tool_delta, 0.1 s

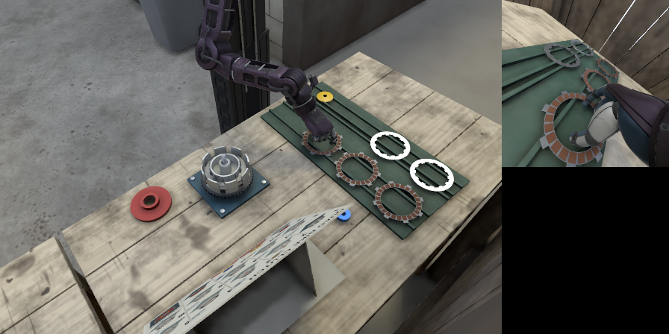R 172 761 713, 11 99 11, 66 1 -75, 31, tips 13 9 104, 18 70 105, 5 34 54, -8 32 50, -18 32 46. Base. Camera 792, -4 78 62, 100 5 0

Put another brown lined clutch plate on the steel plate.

R499500508500500501501t500500500i500500500m500500500r500500500l501501500 B500500500
